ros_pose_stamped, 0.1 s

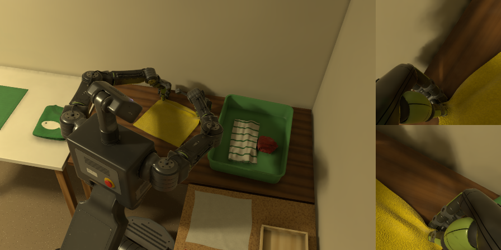R 651 -12 797, -7 0 -100, 100 7 -7, 0, tips 15 39 126, 22 54 127, 4 52 127, -13 47 122, -27 48 110. L 650 207 797, -8 0 -100, -99 9 8, 1, tips 14 -41 126, 21 -57 127, 4 -55 127, -13 -47 122, -28 -49 110. Base. Camera -639 -713 2248, 59 35 -72, 53 -85 2
right_pose: {position: {x: 0.6509, y: -0.0122, z: 0.7967}, orientation: {x: -0.680, y: -0.732, z: 0.024, w: 0.024}}
right_gripper: {position: 0.0000}
right_thumb: {thumb_x: 0.0152, thumb_y: 0.0386, thumb_z: 0.1257}
right_index: {index_x: 0.0221, index_y: 0.0538, index_z: 0.1266}
right_middle: {middle_x: 0.0041, middle_y: 0.0521, middle_z: 0.1270}
right_ring: {ring_x: -0.0128, ring_y: 0.0471, ring_z: 0.1217}
right_little: {little_x: -0.0272, little_y: 0.0485, little_z: 0.1096}
left_pose: {position: {x: 0.6501, y: 0.2066, z: 0.7971}, orientation: {x: 0.674, y: -0.738, z: -0.029, w: 0.028}}
left_gripper: {position: 0.0007}
left_thumb: {thumb_x: 0.0137, thumb_y: -0.0406, thumb_z: 0.1260}
left_index: {index_x: 0.0212, index_y: -0.0571, index_z: 0.1269}
left_middle: {middle_x: 0.0039, middle_y: -0.0554, middle_z: 0.1267}
left_ring: {ring_x: -0.0127, ring_y: -0.0471, ring_z: 0.1218}
left_little: {little_x: -0.0279, little_y: -0.0489, little_z: 0.1095}
base: {forward: 0.0000, left: 0.0000, turn_left: 0.000}

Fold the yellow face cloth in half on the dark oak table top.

right_pose: {position: {x: 0.6503, y: -0.0126, z: 0.7935}, orientation: {x: -0.680, y: -0.732, z: 0.025, w: 0.025}}
right_gripper: {position: 0.0003}
right_thumb: {thumb_x: 0.0160, thumb_y: 0.0530, thumb_z: 0.1209}
right_index: {index_x: 0.0210, index_y: 0.0451, index_z: 0.1235}
right_middle: {middle_x: 0.0045, middle_y: 0.0456, middle_z: 0.1239}
right_ring: {ring_x: -0.0128, ring_y: 0.0469, ring_z: 0.1217}
right_little: {little_x: -0.0271, little_y: 0.0485, little_z: 0.1096}
left_pose: {position: {x: 0.6497, y: 0.2073, z: 0.7933}, orientation: {x: 0.674, y: -0.738, z: -0.031, w: 0.028}}
left_gripper: {position: 0.0000}
left_thumb: {thumb_x: 0.0159, thumb_y: -0.0564, thumb_z: 0.1210}
left_index: {index_x: 0.0201, index_y: -0.0468, index_z: 0.1231}
left_middle: {middle_x: 0.0039, middle_y: -0.0485, middle_z: 0.1238}
left_ring: {ring_x: -0.0126, ring_y: -0.0473, ring_z: 0.1217}
